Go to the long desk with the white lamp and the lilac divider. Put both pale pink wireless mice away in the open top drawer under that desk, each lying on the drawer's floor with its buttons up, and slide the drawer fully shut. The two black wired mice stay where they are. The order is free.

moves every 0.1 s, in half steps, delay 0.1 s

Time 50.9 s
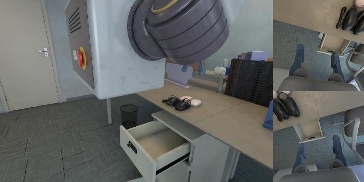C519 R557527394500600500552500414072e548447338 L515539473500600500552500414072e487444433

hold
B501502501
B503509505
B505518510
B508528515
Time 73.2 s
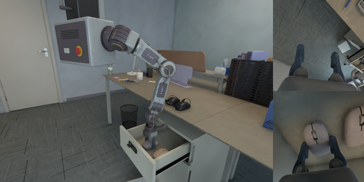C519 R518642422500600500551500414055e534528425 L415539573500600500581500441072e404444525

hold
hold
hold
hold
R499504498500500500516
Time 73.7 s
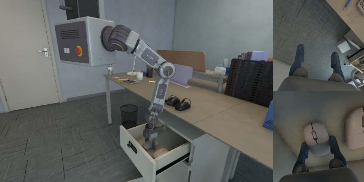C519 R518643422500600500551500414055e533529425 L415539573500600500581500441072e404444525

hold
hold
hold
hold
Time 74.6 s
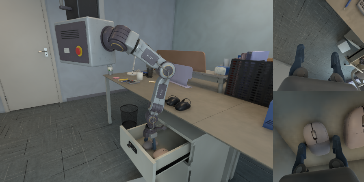C519 R518642422500600500551500414071e534528425 L415539573500600500581500441072e404444525

R502400499
R498378494
R488370487
R477376475
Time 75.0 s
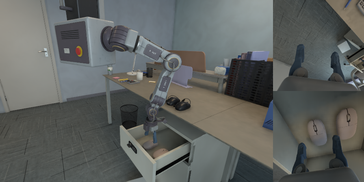C519 R518626422500600500551500414071e542512418 L415539573500600500581500441072e404444525

R471396471
R472426473e505444433
R476452479
R484472487
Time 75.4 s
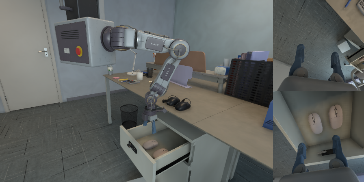C519 R515611418500600500552500414071e544502410 L415539573500600500581500441072e404444525

R491484493
hold
R497496499
hold
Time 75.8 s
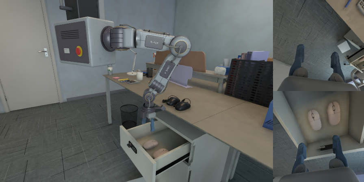C519 R513608416500600500551500414071e544500406 L415539573500600500581500441072e404444525

hold
hold
R495500487501500497460
R490500470502500495460
R478500440503500492460
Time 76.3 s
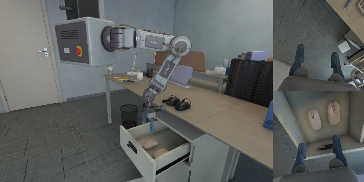C519 R512607415501600501551500414069e543500404 L415539573500600500581500441072e404444525

R467500414507500491460
R458500392508500488460
R453498376509502485460
R453496366508500482460
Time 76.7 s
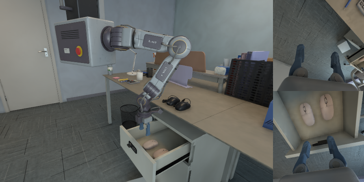C519 R507608403505600504551501414040e540502395 L415539573500600500581500441072e404444525

R457496364509500481464
R460506372509500481500
R459524385512500482500
R464554413512500482500e421622483
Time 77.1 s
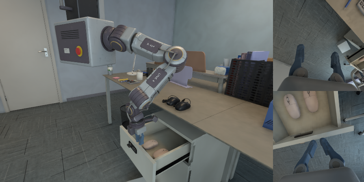C519 R500609380515598509552499414000e533518389 L415539573500600500581500441072e404444525

R472582442513502484500e416610485
R489594474511502485500
R506592498508502488500
R526568515506502489500
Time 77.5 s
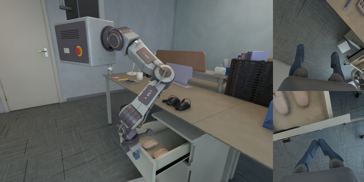C519 R497620373523596514552500414000e523530387 L415539573500600500581500441072e404444525

R544544527505502491500
R556522535505502491500
R565510542506500489500
R581502551507500486500
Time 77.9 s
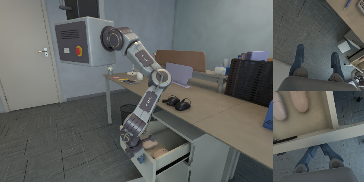C519 R503627377527595517551500414000e521534389 L415539573500600500581500441072e404444525

R599502563509500481500
R613500570513500479500
R617498573514500477500e526478511
R618498572516500476500
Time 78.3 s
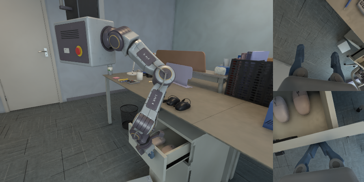C519 R520628387538590523551500414000e526531392 L414539573500600500581500441072e404444525

R618496572516500476500
R618496572514500477500
R616494571514502477500
R604494563512502478500
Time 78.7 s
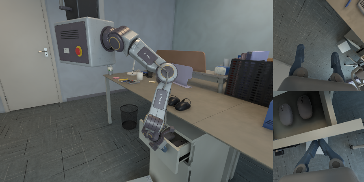C519 R538627397548582529551500414000e529528395 L414539573500600500581500441072e404444525

R587494553510500483500
R565496538508500488500
R548498528
R537498522
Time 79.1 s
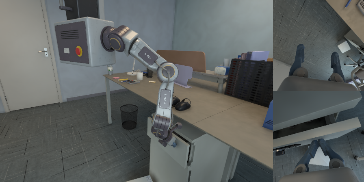C519 R550627404555577533551501414000e530528397 L414539573500600500581500441072e404444525

R531498518
R528498516
R526498515
R520500511
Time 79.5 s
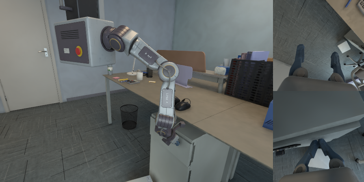C519 R554627407555577533551501414000e531527398 L414539573500600500581500441072e404444525

R511500506
hold
hold
hold
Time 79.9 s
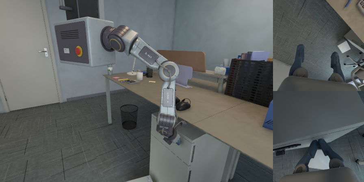C519 R555627408555577533551501414000e532527398 L414539573500600500581500441072e404444525

R494496496498500501540
R479488487497500503540
R454476471496500506540e503478477
R431466457495500509540e502474469
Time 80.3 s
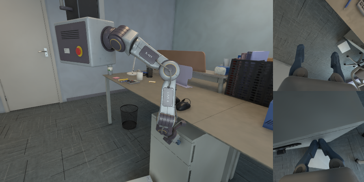C519 R554626407555577533551500414002e532526398 L415539573500600500581500441072e404444525

R416460448493500509540
R413458447493500509540
R427464454495500509540
R442474465497500508540
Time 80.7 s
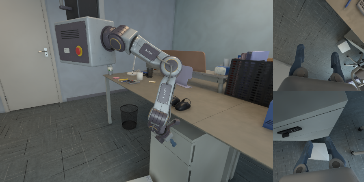C519 R540619399550581529551500414040e532521392 L415539573500600500581500441072e404444525

R465484478
hold
hold
hold
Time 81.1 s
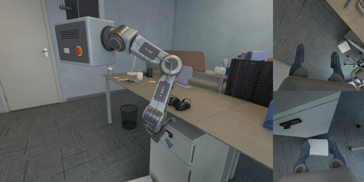C519 R536617396548583529551500414052e532521391 L415539573500600500581500441072e404444525

hold
hold
hold
hold
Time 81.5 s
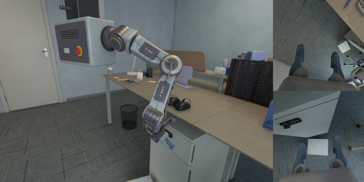C519 R535617396548583529551500414071e532521391 L415539573500600500581500441072e404444525

hold
hold
hold
hold
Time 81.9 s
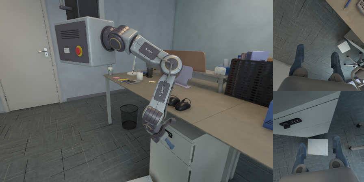C519 R535617396548583529551500414071e532521391 L415539573500600500581500441072e404444525

hold
hold
hold
hold
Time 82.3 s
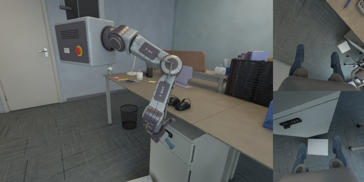C519 R535617396548583529551500414071e532521391 L415539573500600500581500441072e404444525

done
